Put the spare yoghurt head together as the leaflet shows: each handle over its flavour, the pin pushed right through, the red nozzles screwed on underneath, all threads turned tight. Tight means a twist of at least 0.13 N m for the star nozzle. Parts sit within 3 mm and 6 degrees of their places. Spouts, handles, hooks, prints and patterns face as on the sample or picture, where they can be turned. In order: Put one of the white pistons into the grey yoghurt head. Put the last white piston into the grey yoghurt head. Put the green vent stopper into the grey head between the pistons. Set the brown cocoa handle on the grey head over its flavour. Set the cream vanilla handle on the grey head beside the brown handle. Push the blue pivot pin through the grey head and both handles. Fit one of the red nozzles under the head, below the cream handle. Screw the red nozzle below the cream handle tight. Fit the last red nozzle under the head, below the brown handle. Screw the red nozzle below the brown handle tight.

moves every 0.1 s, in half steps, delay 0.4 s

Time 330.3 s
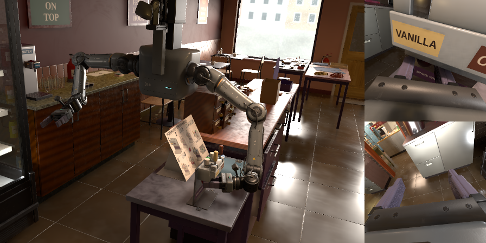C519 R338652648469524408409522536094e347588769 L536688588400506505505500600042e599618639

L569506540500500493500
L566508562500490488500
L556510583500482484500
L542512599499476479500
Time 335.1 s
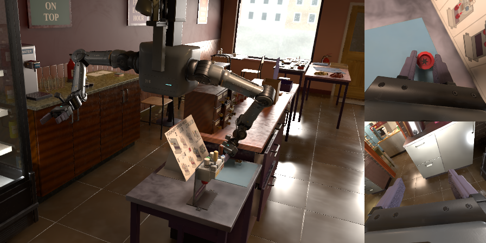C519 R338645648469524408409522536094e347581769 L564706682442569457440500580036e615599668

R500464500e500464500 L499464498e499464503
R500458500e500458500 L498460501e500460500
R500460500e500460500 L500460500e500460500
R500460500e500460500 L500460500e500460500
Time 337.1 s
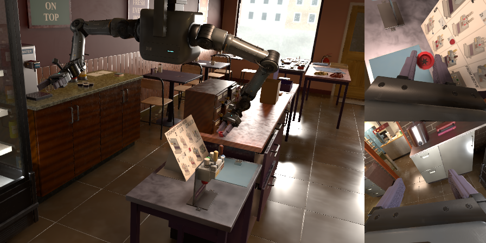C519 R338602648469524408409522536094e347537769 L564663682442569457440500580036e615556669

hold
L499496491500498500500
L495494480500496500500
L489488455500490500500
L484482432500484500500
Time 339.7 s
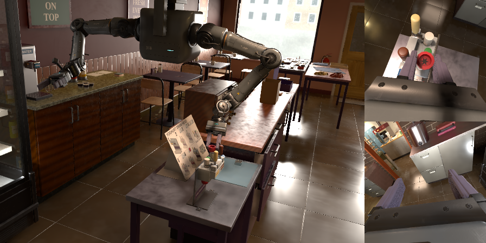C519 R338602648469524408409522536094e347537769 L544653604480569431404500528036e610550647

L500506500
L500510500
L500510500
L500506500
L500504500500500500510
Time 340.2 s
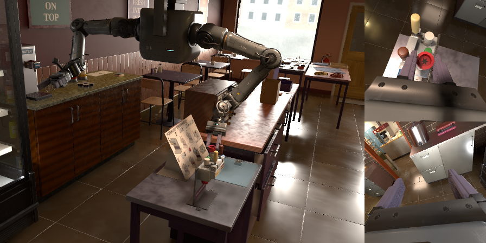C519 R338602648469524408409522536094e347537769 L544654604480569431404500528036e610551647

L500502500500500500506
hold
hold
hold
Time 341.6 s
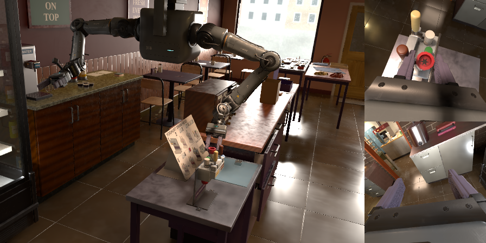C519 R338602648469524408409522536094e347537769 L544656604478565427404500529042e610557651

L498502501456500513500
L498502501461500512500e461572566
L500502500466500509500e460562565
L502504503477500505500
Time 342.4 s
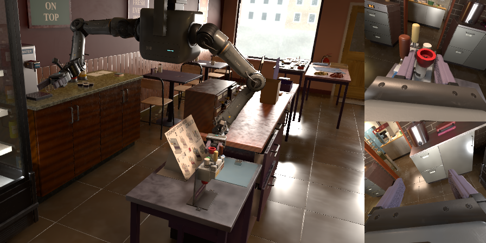C519 R338602648469524408409522536094e347537769 L544658605472511405404500528042e598587677

L500500500500500500496
L500500500
hold
hold
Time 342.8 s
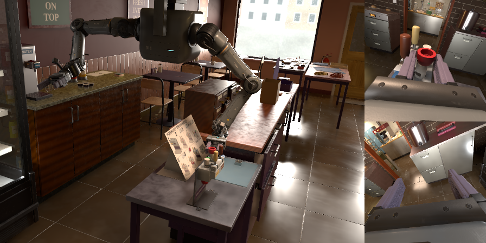C519 R338602648469524408409522536094e347537769 L544658604472506404404500528036e596589679

L501498502
L502496503e506496513
L506490513e510490524
L510482527501502502500e516480530
L518476541500512500500e528462530
L527472547500524500500e540446520
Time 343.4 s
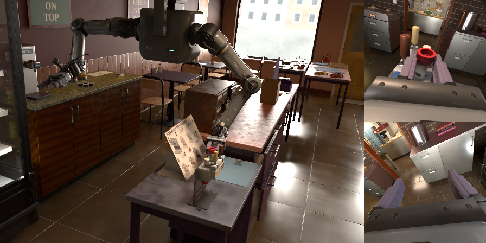C519 R338602648469524408409522536094e347537769 L544657605472507404404500529036e597588680

L536468548500540500500e550430490
L541466543498552501500
L538468535498552501500
L530474526500546500500
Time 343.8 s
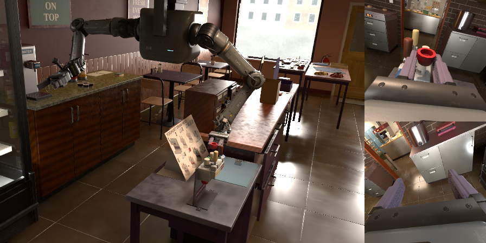C519 R337602648469524408409522536094e347537769 L548653613463507407407500537036e603580686

L519484516500532500500
L511490507498518501500
L503496505498508501500
hold
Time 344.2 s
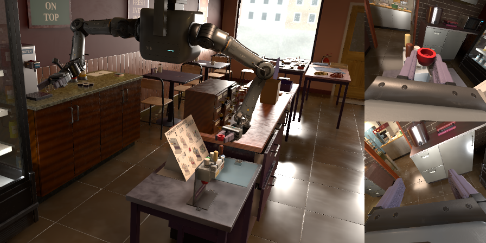C519 R338602648469524408409522536094e347537769 L557645622429507430430500571036e612566676

hold
hold
R500504500 L499502498
R500512500e500512500 L500512500e501510497
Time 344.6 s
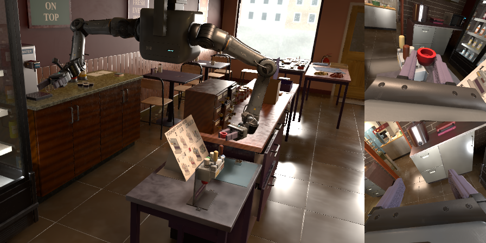C519 R338602648469524408409522536094e347537769 L558644623425506434434500575036e612564675

R500522500e500522500 L500524500e501522497
R500534500e500534500 L500534500e501532497
R500542500e500544500 L500542500e500542500
R500552500e501554502 L502552499e498550504
R500552500e501554502 L500552500e498550504
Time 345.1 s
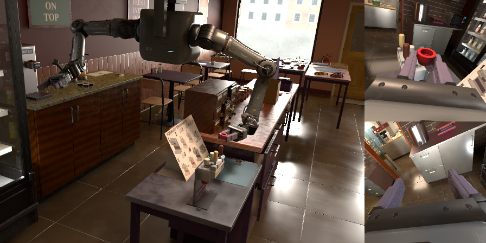C519 R338605648469524408409522536094e347540769 L557648622425507434434500575036e612567675

R500550500e500550500 L500548500e498546501
R500542500e500542500 L500544500e500542500
R500540500e500540500 L500542500e502540499
R501544502e500542500 L500544500e500542500
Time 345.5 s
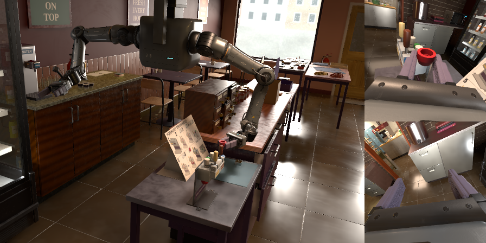C519 R338616648469524408409522536094e347551770 L557658622425506434434500575036e612578675

R502542499e500542500 L500544500e500542500
R500542500e500544500 L500544500e500542500
R500544500e500544500 L500542500e502540499
R500546500e500544500 L500544500e500542500
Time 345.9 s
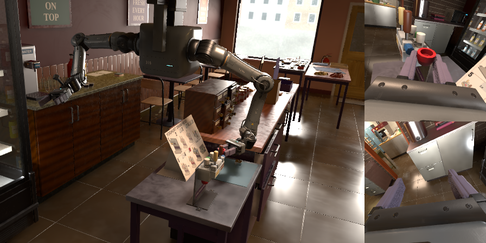C519 R338626648469524408409522536094e347561770 L557668622425506434434500575036e612588675

R499540498e500542500 L502542499e501540497
R500542500e500540500 L500542500e501540497
R501538502e499536498 L500536500e502536496
R500524500e499524498 L500526500e505526492
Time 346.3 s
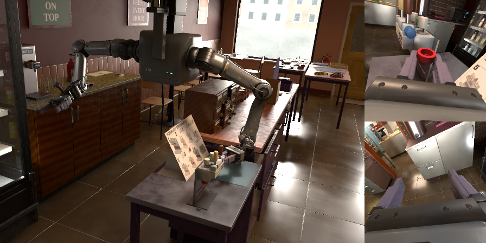C519 R338636648469524408409522536094e347571770 L558678622425506434434500575036e612598675

R500514500 L500514500
hold
hold
R500504500
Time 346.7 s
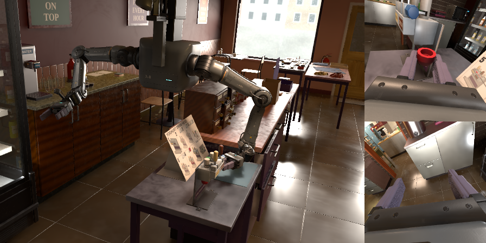C519 R338644648469524408409522536094e347579769 L558686622425507434434500575036e612606674

L500502500
hold
L500502500500502500500
L501502497500506500500
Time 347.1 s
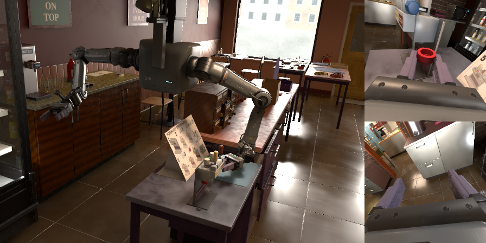C519 R338644648469524408409522536094e347579769 L557687622425506434434500575036e612607675

L499506491500514500500
L498510485500524500500
L495514477500534500500
L494516471500544500500
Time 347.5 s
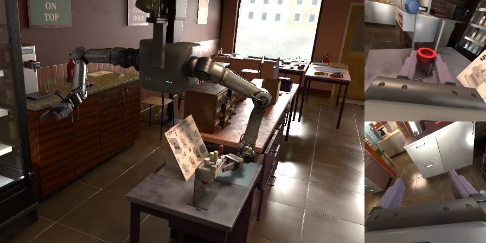C519 R338644648469524408409522536094e347579769 L557687622424506436435500576036e612607674

L490516469502552499500
L486514466501554497500
L482510467499554498500
L478508469500554500500
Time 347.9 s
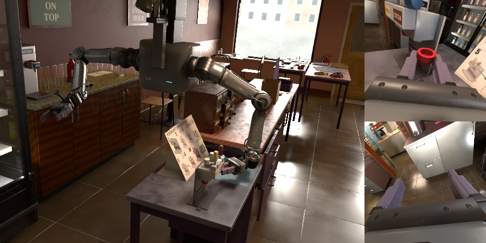C519 R338644648469524408409522536094e347580769 L557690618410506457457500590036e610610668

L474506473500554500500
L470504478500552500500
L469502484499548498500
L469500488499540498500
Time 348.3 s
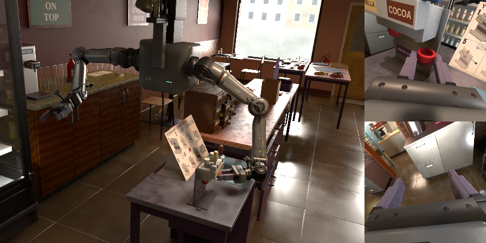C519 R338644648469524408409522536094e347580769 L552693610400506502502500600036e603616656

L474500492500528500500
L483500499500516500500
L491500501500508500500
L497500499
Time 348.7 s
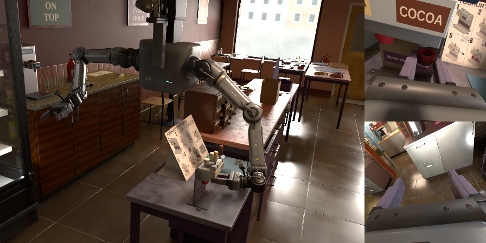C519 R338644648469524408409522536094e347580769 L545693606407506535535500594036e593620640

hold
hold
L500498500
L500496500
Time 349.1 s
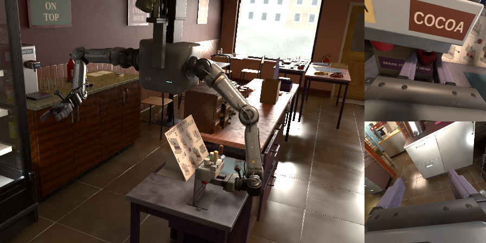C519 R338644648469524408409522536094e347580769 L544693606409506540540500591036e590621637

L500492500
L500490500
L500488500
L500488500
L500490500
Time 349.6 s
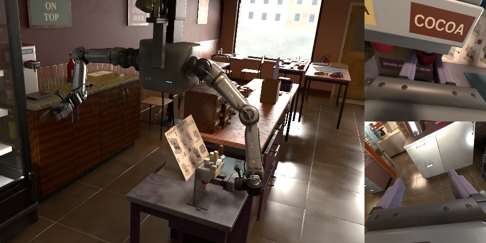C519 R338644648469524408409522536094e347580769 L544692606409506540540500592036e590620637

L500488500
L499488498498496504500
L499488498498490504500
L499490498498478504500
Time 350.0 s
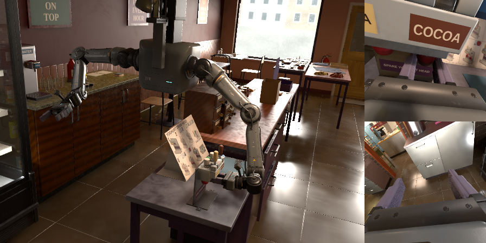C519 R337644648469524408409522536094e347580769 L544691606409507540540498592036e592618637

L500496500498466501500
L500496500498460501500
L502496499497458502500
L502496499498458501500
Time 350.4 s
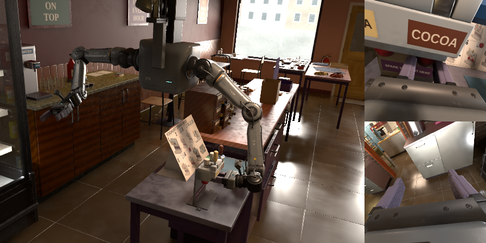C519 R338644648469524408409522536094e347579769 L544690606405507531531499595036e595616639

L502496499498462501500
L502496499498474501500
L503498501498486501500
L501502502498494501500
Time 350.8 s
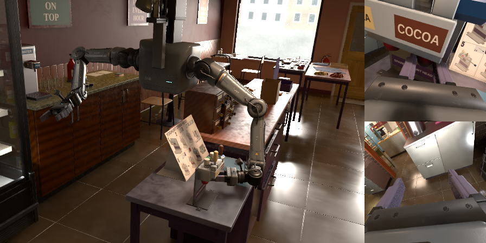C519 R338644648469524408409522536094e347579769 L543690605400507494494499600036e602612648

L501506502
L501508502
hold
hold
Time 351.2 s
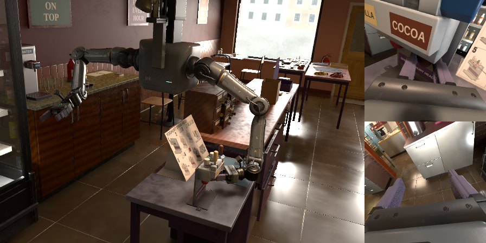C519 R338644648469524408409522536094e347580769 L543690605402507484484499599036e604611651

L501504502
L501502502499498498510
L501502502499500498505
hold
hold
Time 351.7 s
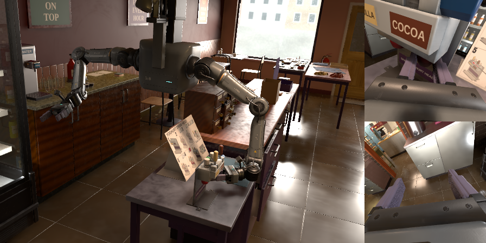C519 R338644648469524408409522536094e347580769 L543690605401506484484499599036e604612651

hold
hold
hold
L500498500498506501500
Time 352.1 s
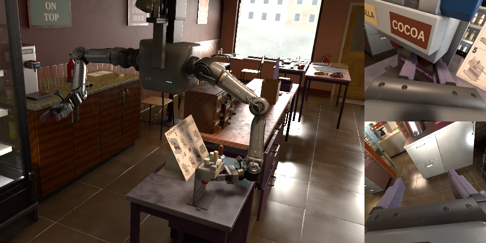C519 R338644648469524408409522536094e347580769 L543690605401507484484499599041e604612651

L501498502500512500500
L500500500500524500500
L500500500500536500500
L500502500500540500500
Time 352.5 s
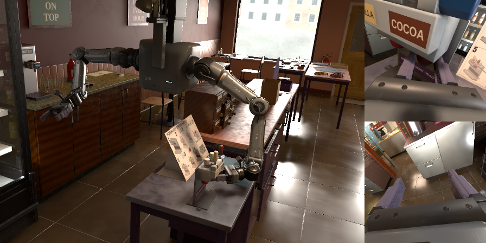C519 R338644648469524408409522536094e347580769 L544690606401506486486500599041e604612651

L501500502499542498500
L501500502499542498500
L502500499500538500500
L501500502500528500500
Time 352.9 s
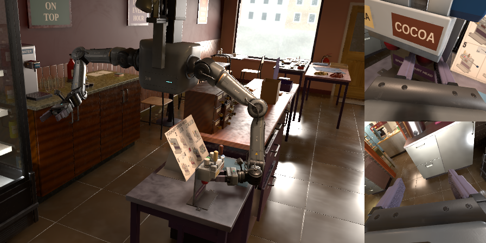C519 R338644648469524408409522536094e347580769 L544690606401506510510500599041e600615646

L499500503500518500500
L500500496
L495500491
L487500498e503492489
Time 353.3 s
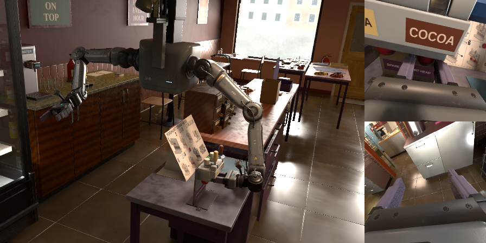C519 R338644648469524408409522536094e347580769 L544690606407507537537500593041e593617638

L480500503500500500500e504490491
L476500503e500494493
L475500506e500494496
L490500511e506494501
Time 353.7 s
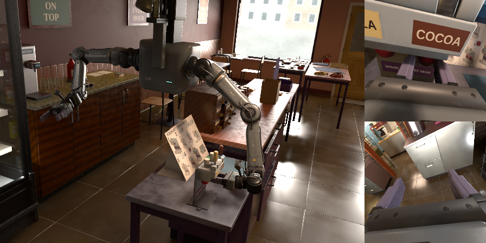C519 R338644648469524408409522536094e347580769 L543690606409507540541500591041e592617636

L506500513e509494504
L516500507e507498507
L523498500e502504508
L524498497
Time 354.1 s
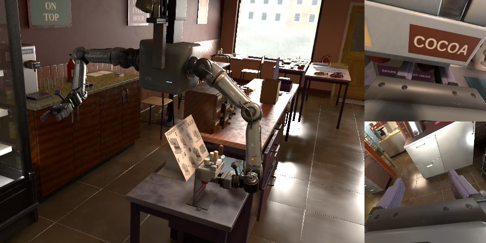C519 R338644648469524408409522536094e347580769 L540690608409507541541500591041e592616635

L523498495
L509500492
L493500488
L481498493
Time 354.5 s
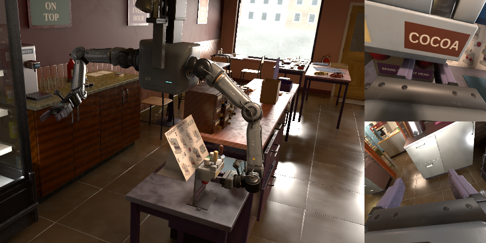C519 R337644648469524408409522536094e347579769 L544689607409507540540500592042e593617636

L479498504
L477498505
L480498505
L492500510
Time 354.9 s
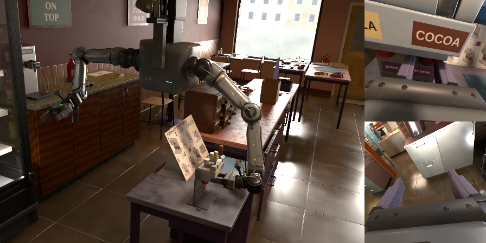C519 R338644648469524408409522536094e347580769 L543689606409507541541500591042e592617636

L506498513
L518500506
L525500499
L525500499
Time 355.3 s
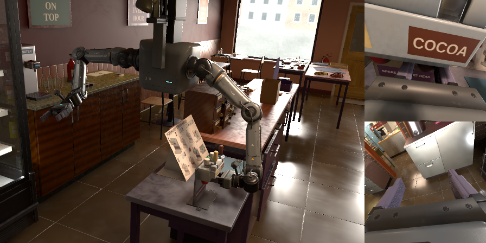C519 R338644648469524408409522536094e347580769 L540689608409507541541500591041e592616635

L522500498
L515500502
hold
L504500507
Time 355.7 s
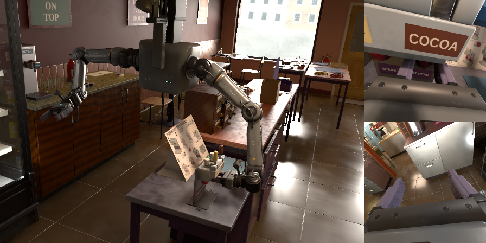C519 R337644648469524408409522536094e347579769 L543689607409507540540500592042e593617636

hold
L503500505
L496500498
L488500491
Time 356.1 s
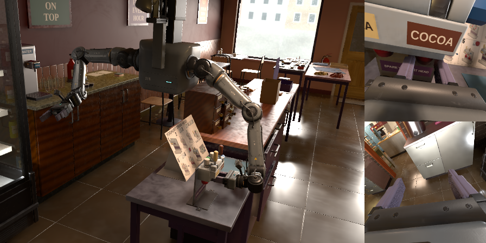C519 R337644648469524408409522536094e347580769 L545689606408507540540500592042e593617637

L480500494
L478498502
L477498505
L478500506
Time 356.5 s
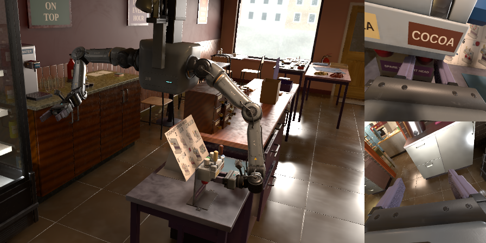C519 R338644648469524408409522536094e347580769 L544689606409507540540500592041e592617636

L492500510
L506500513
L516500507
L524500501
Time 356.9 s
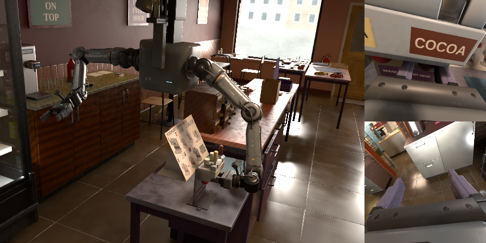C519 R338644648469524408409522536094e347580769 L540689607409507541541500591042e592616635

L527500498
L521500496
L507500493
L493500488
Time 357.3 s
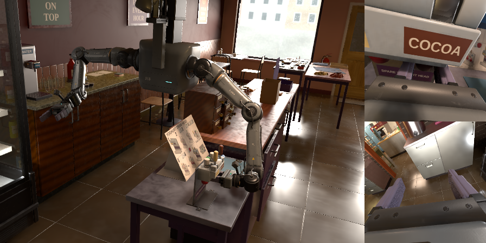C519 R337644648469524408409522536094e347580769 L542689608409507540540500592042e593616636

L483498492
L479498501
L477498505
L478498506
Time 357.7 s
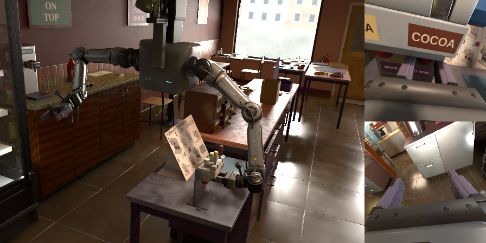C519 R338644648469524408409522536094e347580769 L543689606409507540541500591042e592617636

L492498510
L507498512
L518500506
L524500501
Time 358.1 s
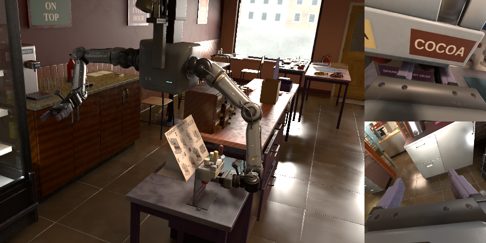C519 R338644648469524408409522536094e347580769 L540689607409507541541500591042e592616635

L524500497
L521500496
L509500492
L493502488
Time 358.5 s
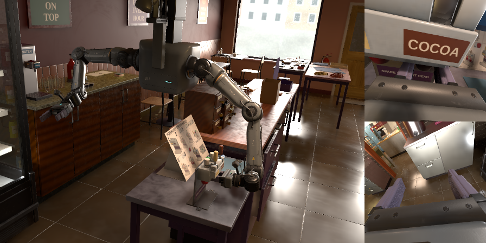C519 R337644648469524408409522536094e347580769 L542688608409507540540500592042e593616636

L481500493
L478500502
L477500505
L478500506
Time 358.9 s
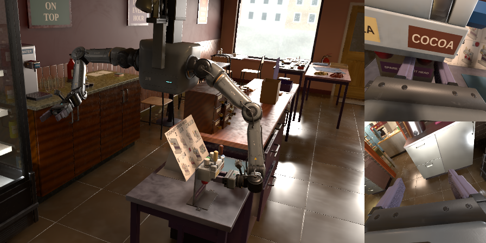C519 R338644648469524408409522536094e347580769 L544689606409507540540500592041e592617636

L490500511
L505500511
L516500507
L526500500
